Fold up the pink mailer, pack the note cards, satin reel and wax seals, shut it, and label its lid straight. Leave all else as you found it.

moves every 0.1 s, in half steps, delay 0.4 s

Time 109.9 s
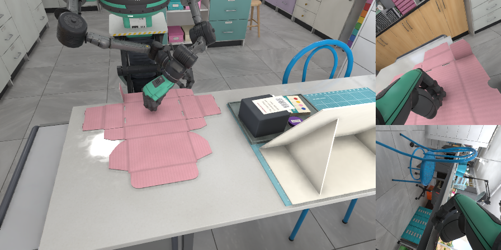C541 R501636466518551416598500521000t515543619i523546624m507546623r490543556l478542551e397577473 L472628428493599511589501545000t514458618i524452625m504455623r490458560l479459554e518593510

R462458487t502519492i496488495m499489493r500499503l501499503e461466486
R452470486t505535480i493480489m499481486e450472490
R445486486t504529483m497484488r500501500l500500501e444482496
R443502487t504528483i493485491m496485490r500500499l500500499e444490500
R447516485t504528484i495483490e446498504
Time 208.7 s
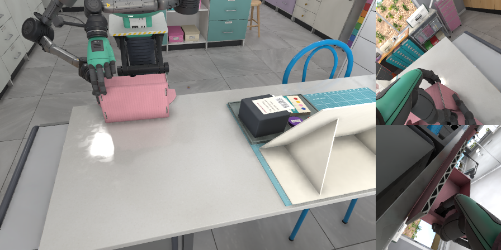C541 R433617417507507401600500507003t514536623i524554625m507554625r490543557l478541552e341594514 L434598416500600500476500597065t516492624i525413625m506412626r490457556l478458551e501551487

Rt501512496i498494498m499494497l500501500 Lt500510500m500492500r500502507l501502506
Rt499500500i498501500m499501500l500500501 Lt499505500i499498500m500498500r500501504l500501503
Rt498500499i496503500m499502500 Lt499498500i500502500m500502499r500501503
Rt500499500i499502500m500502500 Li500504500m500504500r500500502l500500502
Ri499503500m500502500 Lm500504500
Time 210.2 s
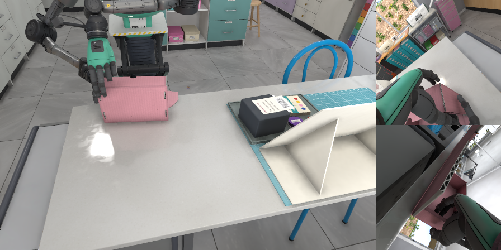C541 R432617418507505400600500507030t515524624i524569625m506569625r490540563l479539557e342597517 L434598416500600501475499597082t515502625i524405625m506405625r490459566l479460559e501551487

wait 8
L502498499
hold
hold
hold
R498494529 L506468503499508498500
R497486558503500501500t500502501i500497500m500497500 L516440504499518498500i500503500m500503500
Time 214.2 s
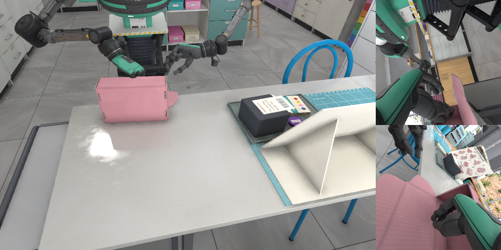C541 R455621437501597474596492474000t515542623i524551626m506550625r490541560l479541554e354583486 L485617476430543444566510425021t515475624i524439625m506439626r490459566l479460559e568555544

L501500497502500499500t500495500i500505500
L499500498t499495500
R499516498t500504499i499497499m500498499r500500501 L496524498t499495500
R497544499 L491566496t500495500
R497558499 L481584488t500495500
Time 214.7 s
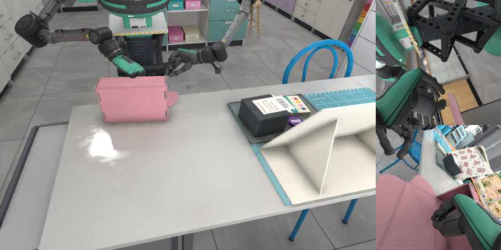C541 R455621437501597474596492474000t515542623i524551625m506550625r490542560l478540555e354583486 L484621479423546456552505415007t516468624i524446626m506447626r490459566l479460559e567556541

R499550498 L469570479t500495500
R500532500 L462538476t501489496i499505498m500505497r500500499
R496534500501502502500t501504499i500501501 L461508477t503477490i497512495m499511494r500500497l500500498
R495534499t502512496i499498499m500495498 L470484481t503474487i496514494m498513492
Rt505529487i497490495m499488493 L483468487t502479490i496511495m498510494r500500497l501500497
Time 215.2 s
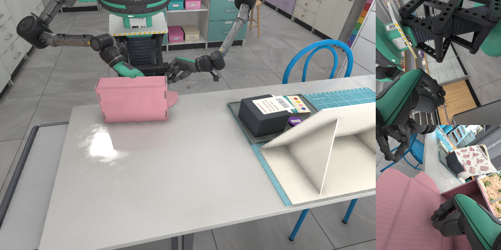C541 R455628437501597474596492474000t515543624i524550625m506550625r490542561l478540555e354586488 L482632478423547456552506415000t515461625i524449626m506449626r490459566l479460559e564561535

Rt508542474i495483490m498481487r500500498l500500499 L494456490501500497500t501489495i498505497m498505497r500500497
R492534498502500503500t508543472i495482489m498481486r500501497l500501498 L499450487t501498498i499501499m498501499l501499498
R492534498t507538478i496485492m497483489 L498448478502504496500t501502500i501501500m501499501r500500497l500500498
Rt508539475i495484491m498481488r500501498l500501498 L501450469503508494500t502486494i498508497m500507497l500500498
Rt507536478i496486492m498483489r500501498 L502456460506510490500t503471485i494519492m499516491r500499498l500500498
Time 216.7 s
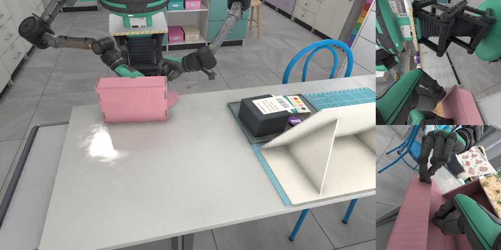C541 R456629437504596473596489474000t513546623i522545623m506550625r490543557l478542552e355586488 L475621456428563471541506409000t516451621i525451625m506454624r490458557l478459552e551555512

Rt503499499r500499503l501498503 L530490519t499503500i500501500m500497501r500499498
Rr500498504l501498504 L548484530498492501500t498504500i501501500m499496502r500500501l501501501
Rt503500499i503507502r500499504l501499504 L566488533492480507500i501501500r500501503l501502503
Rr500499503l501499503 L577508529489468513500r500502504l501502504
Rt503501500 L581534524485458518500r500501504
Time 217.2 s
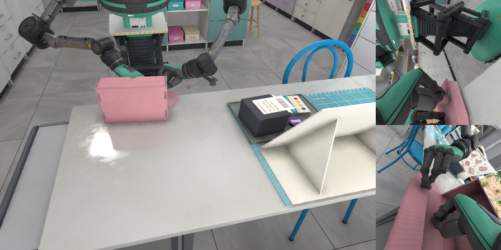C541 R456629437504596473596489474000t513542622i523545624m505551626r490544554l478543549e354586488 L477625453430565472542505409000t516454622i524449626m506454623r490457555l478457550e550556511

Rt503501500i504508503 L570560517485458518500l500501502
Rr500500501 L551582512489468513500t499503500m500497501
Rt502501499m501499499 L528574504493482509500r500500501e497530511
Rt502500499 L512540500
Ri504508503 L502510496500498500500t499503501m499496502
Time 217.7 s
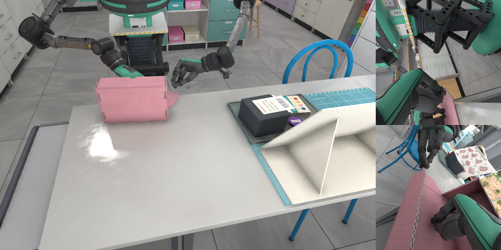C541 R456629437504596473596489474000t512541622i523543623m505551626r490542560l479540554e354586488 L495627460434555448563503423000t516455621i525449626m505453624r490458559l479460553e564558533

hold
Rm500499500
hold
hold
Rm500499499 L500502496
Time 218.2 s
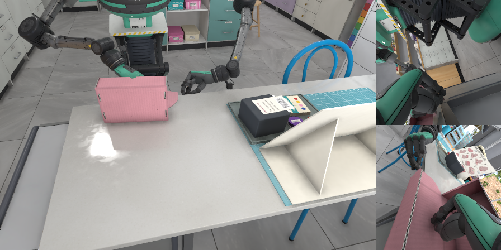C541 R456629437504596473596489474000t512541621i523544624m505551625r490542560l479540554e354586488 L501638461438549439571503430000t516455621i525450626m505453624r490458560l478460554e563562535

Lm501501500
Rm500498499 L500502496
hold
Lt501500500m500501499
L495502496i499500500
L471500482
L448496468
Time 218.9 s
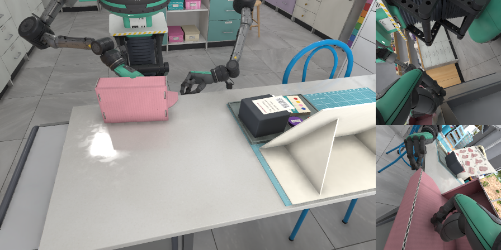C541 R456629437504596473596489474000t513540621i524544624m505550625r490542560l479540554e354586488 L501638460438549439571503430000t514457622i525450626m505450626r490458560l478460554e563563534

L451488469
L472476480i500501500m501501500
L487460487
L494450490t500499500i499502499m500503499l501500501
L490446487501504497500t500495498i499505498m500505497r500500499l501500500
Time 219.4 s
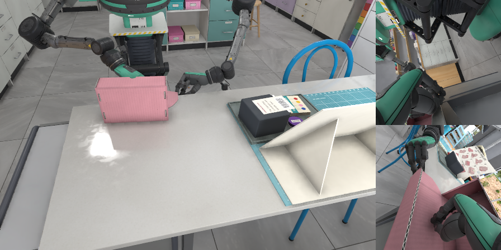C541 R456629437504596473596489474000t513540621i524544624m505550625r490542560l479540554e354586488 L494637457438549439571504430000t515457622i524450626m504450625r490458560l478460554e562564531

L482448485504506495500r500499497l501499498
L469454483508510493500t500501500i500501500m500501499
L459464482511512491500r500500499l500499499
L454478481512512488500r500501501l500500501
L451490480512512488500r500501502e473480446
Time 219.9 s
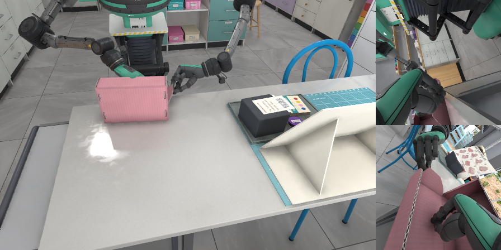C541 R456629437504596473596489474000t513540621i524544624m505550625r490542560l479540554e354586488 L490626454438551440570503429000t515456621i525451625m505451625r490458559l479460554e562558530

L449502481512508488500
L452514482512506488500l500500501
L460526484508504490500
L468532489
L480528493502500496500
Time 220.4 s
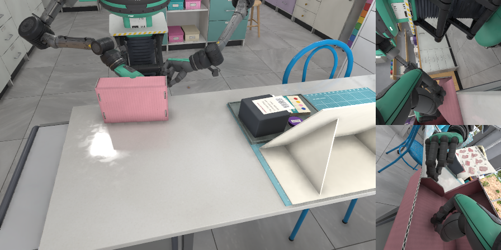C541 R456629437504596473596489474000t513540621i523544624m505550625r490542560l479540554e354586488 L478621451438562452563503423000t515458622i525451625m505451625r490458560l479459554e557554518

Ri504508503 L494516497
L513502499500498500500
L532488499
R492530502 L550468503501496502500
R490522503 L556452504500492504500
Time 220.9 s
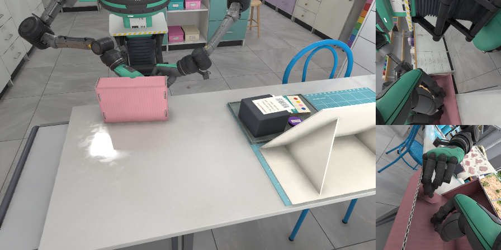C541 R456629437504596473596489474000t513540621i524545624m505550625r490542560l479540554e354586488 L471625449441567456562503421000t515459622i524453625m505451625r490458560l478459554e551555512

R490498503 L538444501499476514500i499501500
R492468502 L511444496501458525500t500499500
R492430502494498501500t501508498i500500499m500495498l500500501 L477458488506440534500
R486408504481496500500t503524489i496488495m499487493 L447478478512426537500
R467424508458492499500t506537477i493481490m498481487r500500499l500500499 L423508469518424527500
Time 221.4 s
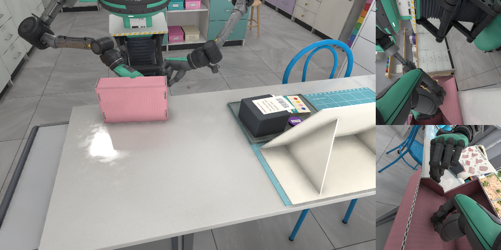C541 R455629437502597474596491474000t514540621i525548625m506550625r490542560l479540554e354586488 L482616450442564451568506427000t515458622i525450626m505451625r490458560l478459554e559551521

R448452510436484498500t499489503i500504502m500502501r500499506l500499505 L411530464522430510500
R427476511421474500500t498489502i501506502 L412534466533438497500
R414488512418468502500r500499505 L424528470548446490500
R406494514430460504500t498492501 L449518477560454488500t500499500i499502499e421382386
R400496512447456506500t500495501i500502501 L471514482568460485500
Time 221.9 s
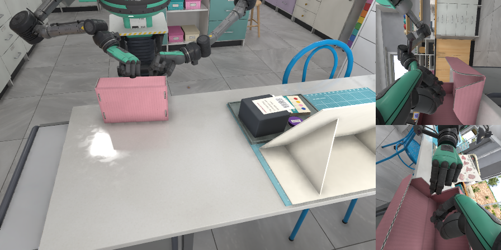C541 R449611437505586449597485484000t515546620i523549625m506549625r490541561l478540555e344580492 L468613442466561428593530481000t515458622i524450626m505451625r490458560l478459554e561558526

R403510513468448501500 L487516487562466487500
R405530517486442496500 L495522487548472490500
R413554519496434498500t501499501 L498534492531482493500
R427584527498424504500t501506499i498494498m499495497r500500499l501500499 L498542497514492496500
R445606528496424509500t503523491i495486494m499487492r500500497l501500497 L498544501
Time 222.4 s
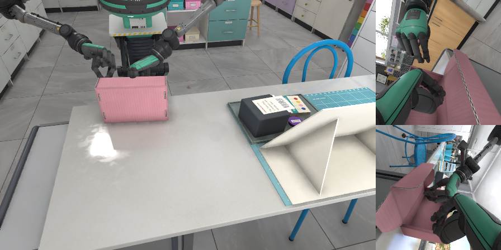C541 R428607439526549417597488523002t514533622i525550626m506551626r490540566l478539560e323564510 L457619438495590457594518529000t515457622i524450625m505451625r490458560l478459554e545537505

R459616524492430514500t506537480i493479489m498481487 L500542500
R475620517494450513500t505534480i495483489m499484488r500500497l501500497 L504536500
R488624507498472508500t504524487i497487492m499490493r500500497l501500497 L507540500
R497592499500488504500t502515493i498491495m499494496r500500497 L507540500i501498501
R501544497t501507497i500494498m499498499r500500497l500500498 Lt501498499
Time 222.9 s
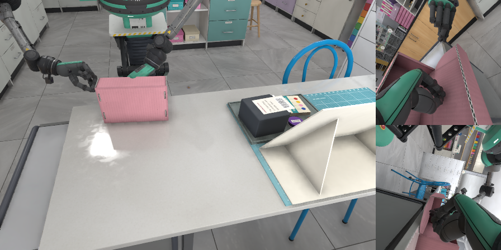C541 R410625447570546445565492576000t515540621i522546624m505545622r490540564l479539558e321558512 L457627437502597475591509541000t514458622i523452624m505451625r490458560l478459554e528526496

Rt499499500i501498500m499501501r500500497l500500498 Lt501498499i502496502
R500502496501500502500t498491502i499504502m499505503l500500498 Li502495502
Rt498490502m500505503r500501497l500501498
R501500495m500504502r499501499l500501499 L508540502
R524500490501500502500t501508498i498495498m499496498r499502501l500501501 Lt501495498i502496501m500502499
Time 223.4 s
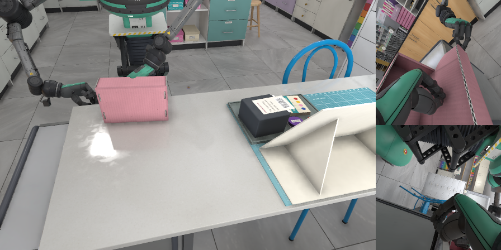C541 R408646450577548458549497587000t516543620i525547624m506545622r490540560l479539554e329573506 L456627437501597474590510542000t513460623i522455623m505451625r490458560l478459554e528528495

R553498483t504527489i496486493m499487492 Lt504478491i499504498m500510495r500500501
R559492481t506539478i494480488m499481486r500501500l500501500 Lt507463480i497511493m499517489r500500499
R541482487t504528484i494487492m499487490r500501497l500501498 Lt508458475i495514491m498519487r500499498l500500498
R521468492t502518490i496492496m498491494 Lm497519486l500499498
R508456493t501510495i498494497m498496497r500501498l500501498 Lr499499497l500499498
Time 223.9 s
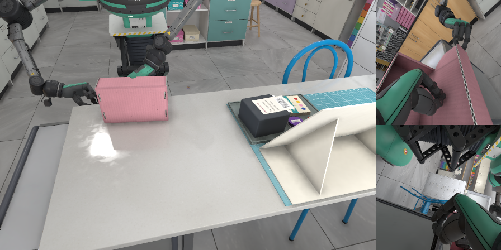C541 R413645448577549458549497587000t515540620i524546624m505546623r490541559l479541553e331574504 L456628436502597474590510542000t513460622i522457623m506452625r490458560l478459554e528528495

R502450492t499501499i499499500m498499500r500501498l500501498 Ll500499498
R500448493t498493502i499503502m500503502r500501498 Lt508465477
R507448496503500501500t499488503i500505502m502506503 Lt509464477
R514448496504500502500i500503501m501505503r500500501l501499501 Lr500499499
R525452495504500507500i500501500r500499503l501498503 Lt508469480i497511493m498519487r500499498l500499499
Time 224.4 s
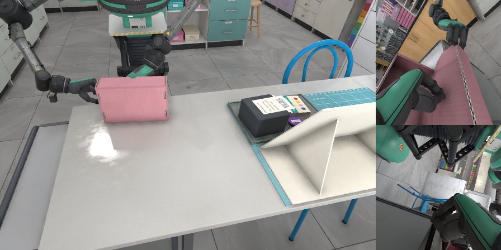C541 R418637447577549458549497587000t515545618i525546624m503545622r490543556l478542551e330572503 L455628436502597474590510541000t513453621i522457622m506450626r490457557l478458552e528528495

R534460494506500510500t500508498i498495498m500496498r500498505l501498504 Lt506476486i498508496m498515491r500499498l500499498
R544468495507498512500t503526489i495486493m499488492 Lt505484491i500504499m498511494r500499498
R550478494509500511500t506538479i493480489m498482487r500500501l500500501 Lt504492495i503500501m498507496r500499498l500499498
R551492493510500513500t505529484i495486492m498487491r500501497l500501498 Lt504500499i505496503m500503499r500499498
R551502493508500514500t503519491i496492496m497492495r500501497 Lt502506501i503493503m503499501r500499500l501500500
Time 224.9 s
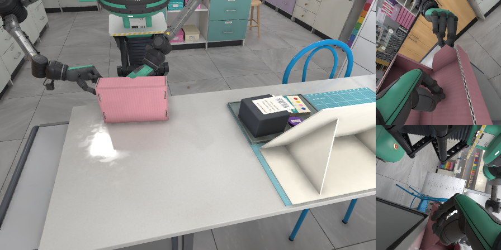C541 R422624447574553459549497587000t514535621i524549625m505548624r490542558l479541552e328567502 L455628437502597474591510541000t512453621i521457622m506449626r490456555l478457550e528528495

R550514494507500512500t502511495i499495498m497495498l500501498 Li503492503r500501503l501502503
R545524494506500510500t501503498i500498499m497499500r500501498l500501498 Li504492503r500502504l501503504
R535530496505500509500t499494501i499504502m498503502r499501498 Li504492503r500502504l501502504
R524528497t499489503i500506503m502506503l500501498 Lr500501503l501501503
R510518497i501505502r500500501l501499501 Lt501502500i504491503
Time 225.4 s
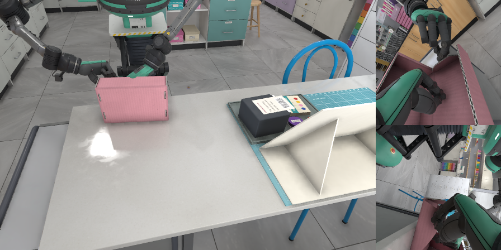C541 R433622446568563464549497587000t516543619i524545623m507546623r490542557l478541552e333568496 L456628436502597474590509542000t512456621i522458623m504449626r490456554l478457549e528528495

R496504498t500496501i501503501m501501500r500499503l501499503 Li505491503r500500502
R475490496t503517493i499495497m500491494r500499504l501498504 Ll500500501
R455474494t505533484i496486492m499483489 Lt501502501
R441462495t506535480i495484490m499483488r500501500l501500500
R437456496t505527485i496487492m499488492r500501497l500501498 Lt501502500
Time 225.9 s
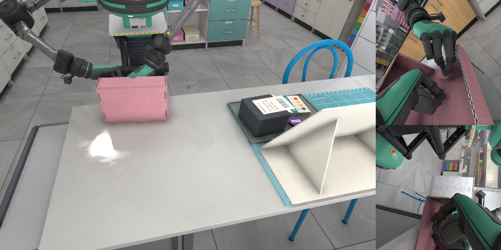C541 R439627446565567465549497587000t514534621i523547625m505550625r490543556l478541551e338572492 L456628436502597474590510542000t512457620i523457623m504449626r490458559l479459554e528528495

R456466496t503518490i498490494m498492495 Lt501502500i505490503
R483486494t501510495i500494497m498496498l500501498
R500500496t500502498i502497499m497500500r500501498l500501498
Rt499494501i504501501m498503502r500501498 Li506490503m501501499
Rt499488503i502504502m501506503
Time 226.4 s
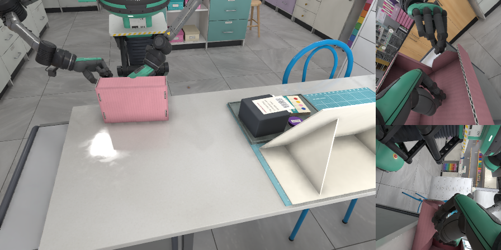C541 R425618446565567465550497587000t515543619i521548624m507545622r490543557l478541552e330564498 L456628436502597474590510542000t512458620i523458623m504449626r490458560l478459555e528528495

R501502497m501505503r500500501l501499501 Lt501502500
Rt500504499i499496499m500497499r500499504l501498503
R501504495t503525489i495486493m499487492 Li506489503
Rt506538479i493479488m499480486r500499502l500500502 Lt500502501
R501504495t505531483i495485491m497485489r500500499l500501500 Lm500502500
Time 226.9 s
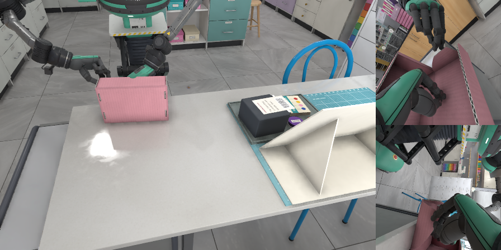C541 R425617446565567465549497587002t514534621i525552626m505550625r490543555l478542550e330564498 L456628436502597474590510542000t511458620i523458623m505449626r490458560l478459555e528528495

Rt503523488i497490494m496489492r500501498l500501498
Rt502515493i499493497m498492496r500501498 Lm500502499
Rt501506496i502495498m497496498r499501498l500501498
Rt500498499i504499500m497500500r499501498l500501498 Le517534501
Rt498490502i501505502m498504502r499501498 Le525546504
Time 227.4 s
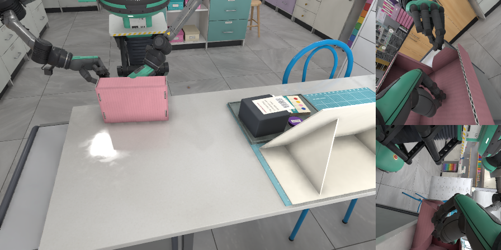C541 R425618445565567465549497587000t515543619i521547624m507546623r490543557l478542552e330564498 L456628436502597474590510542000t511459620i523458623m505450626r490458560l478459555e528528495

Rt499489503i501506502m500505503r500500499l501500500 Le528554504
Rr500499502l501499502 Le536562509
Rt502513496i498492497m500493496r500498504l501498504 Le540572513
Rt505532485i495483491m499484489 Le542582517
Rt506537480i493480489m499481486r500500501l500500501 Le540590520
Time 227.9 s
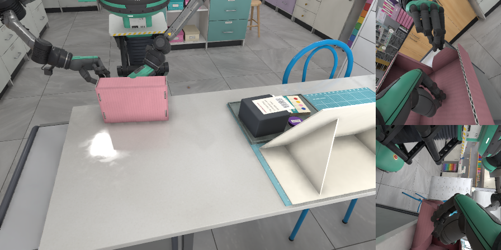C541 R425618445565567465549497587000t514538619i524550625m504549624r489544555l478543549e330564498 L456628436502597474590510542000t511459620i523458623m505450626r490458560l478459555e529530496

Rt504525486i497485492m498487491r500501498l500501498 Le536596525
Rt502518491i500488495m497491495 Le529598529
Rt501510495i500492497m498495497r500501498l500501498 Le523598531
Rt499502498i503496499m497499500r500501498l500501498 Le515596533
Rt499494501i505501501m498503502r500501498 Le507596535
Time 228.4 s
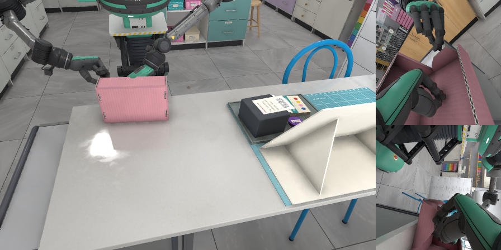C541 R425618445565567465549497587000t515544618i521548624m506546622r490543558l478541552e330564498 L456628436502597474590510542000t511459620i523459622m505450626r490458560l478459555e539546500

Rt498488503i502504502m500506504r500501498 Le501594537
Rm501505503r500499501l501499502 Le495592538
Rt500502500i499497499m500498499r500498504l501498504 Le487590540
Rt503524491i496488494m499488492 Le479588543
Rt506538480i494480489m498481486l501500502 Le475580540
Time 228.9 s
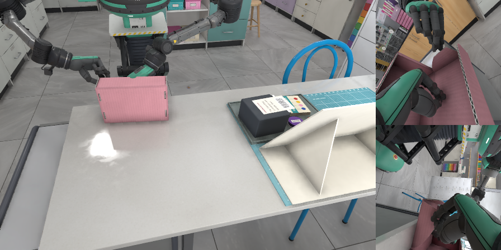C541 R425618445565567465549497587000t515538619i525550626m504548625r490544554l478543549e330564498 L456628436501596474590510541000t511459620i523459622m505450626r490458560l478459555e543568508

Rt505530483i495485491m497485489r500501498l500501499 L511538507m500502499e482554529
Rt503521489i497490494m496490493l500501498 Le492526518
Rt502513493i499494497m497494496
Rt501504497i501497499m497498499r500501498l500501498
Rt500496501i504500501m498501501r500501498l500501498
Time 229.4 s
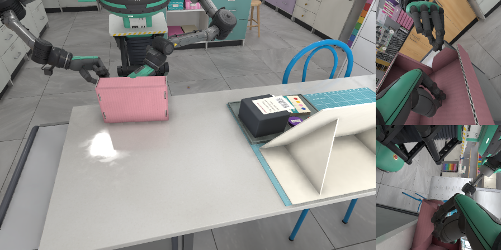C541 R425618445565567465549497587000t515542619i522546624m507546623r490542558l478541553e330564498 L456628436501596474590510541000t511459620i523458622m505450626r490458560l478459555e539583514

R488492495502504499500t500488503i502505502m502505503r500501498 L511522507
R455472492503512494500r500500501l501499501 L511488507
R437456488505526485500t500498501i500499500m501500500r500499503l501498503 L508454505
R443454487509546476500t503520493i497490496m499489494r500498504l501498504 L503420501497502499500t499501500i502495502
R459458485510564473500t505536482i495483490m498482487l501499502 L508416505489504497500t499502500i501496501m500500499
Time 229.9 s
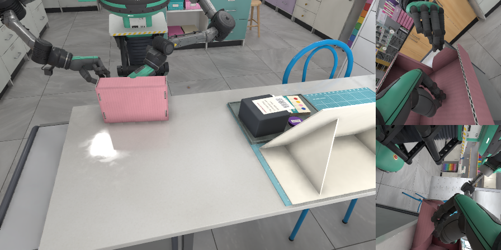C541 R424617445565567465550496586000t514539619i524550626m504548624r490544555l478543549e330564499 L456628436502597474590510542000t511459620i524457623m506450626r490458560l478459555e538585515

R470462481503576477500t505533481i495483489m500484488r499500500l500501500 L523430507474508492500t499509501i501491502m501493500r500500502l500500502
R475460478490578492500t504522487i496487492m500490493r500501497l500501498 L541448511457512486500t499518502i500484502m501484501r500502503
R475462478475572513500t502513493i498490495m499493496 L561464517437516479500t500518501i499482500m500481500r500501504
R478464478469560526500t500505497i500494498m498497499l500501498 L565478520431518478500t501512501i499485499r500502503l500500502
R484470484475542524500t498498500i500498500m498501501r500501498l500501498 L551488516447516480500t502504501i498493499r500500502
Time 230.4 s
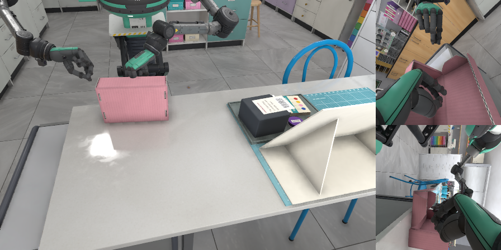C541 R411605440555558440581481556000t515546618i522547624m505544622r490542558l479541553e319550514 L459611437504594466592510538000t512462621i528447626m506449625r490458561l478460555e543580515

R489478486482528517500t497490503i500503502m499505503r499501498 L536496509463512485500i498498499m500498500r500500502
R492484486486522515500t498487504i500504502m501507504r499501499 L531500505470510485500
R492484486489520516500r500499502l501499502 L531498505470508485500t501499501l501501501
R491482489491522517500t500501499i499497499m500499499r500498504l501498504 L533498504468508484500t501499501
R487474482506534510500t503523491i496488495m499488493r500498504e505502481 L534504498459512485500i499500500
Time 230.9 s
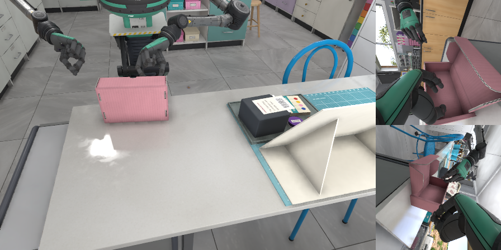C541 R405597434514548413599501516000t515544618i525548625m504545622r490543555l478542550e317538521 L472604440510568427597509521035t512479623i526429626m506430625r490460565l478460558e555578530

R484468477520546502500t506537481i494481490m498481487r500500502e504534475 L533510492451512485500l500501501
R481472476537546492500r500501499l500501499e501586483 L524516490461510488500t501499500
R481474479547540481500t503522489i497490494m496489493r500501497l500501498e509630483 L510516489474506495500t501499501
R487474482554534473500t502514493i499493496m497493496e524632470 L500514488484502500500
R487476482565530464500t501506496i502495498m497497498r500501498l500501498e539602452
